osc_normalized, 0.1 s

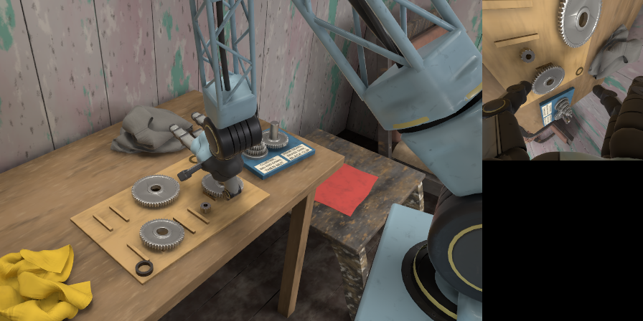R 581 -300 862, 42 -50 -76, 75 -27 60, 118, tips 0 -72 176, 30 124 158, 0 70 178, -30 125 157. Camera 170 457 1483, 33 -75 -57, -90 -44 5

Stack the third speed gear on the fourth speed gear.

[0.018, 0.111, -0.008, 0.113, 0.023, 0.012, -0.56, 0.000, 0.000, 0.000, 0.000, 0.000, 0.000, 0.000, 0.000, 0.000, 0.000, 0.000, 0.000]
